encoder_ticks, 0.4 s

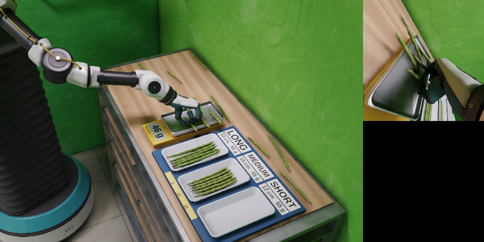R joints 8 58 51 39 -31 -6, 362 -801 52, -5 -41 -91, 93 -35 10, 0, tips 18 34 107, 19 54 108, 6 44 68, -10 42 60, -21 41 54. Torso joints 428. Base. Camera -412 -1513 966, 54 54 -65, 71 -71 0
2142,2705,2633,2492,1694,1978,0,18,34,107,19,54,108,6,44,68,-10,42,60,-21,41,54,428,0,0,2048

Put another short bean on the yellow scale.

2142,2705,2633,2492,1694,1978,6,18,29,107,19,58,107,7,44,68,-10,42,61,-22,41,54,428,0,0,2048
